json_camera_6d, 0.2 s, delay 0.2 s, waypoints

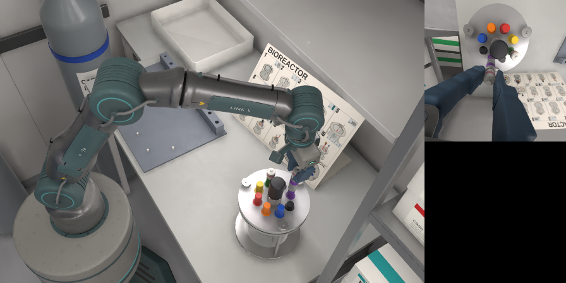R 210 66 1088, 8 53 84, -35 -78 52, 21. Base. Camera 1223, 0 -60 -80
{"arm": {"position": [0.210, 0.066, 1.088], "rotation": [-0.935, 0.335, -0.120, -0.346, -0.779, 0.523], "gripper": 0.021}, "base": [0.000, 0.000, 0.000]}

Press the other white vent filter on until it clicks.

{"arm": {"position": [0.209, 0.067, 1.089], "rotation": [-0.935, 0.333, -0.123, -0.347, -0.779, 0.522], "gripper": 0.059}, "base": [0.000, 0.000, 0.000]}
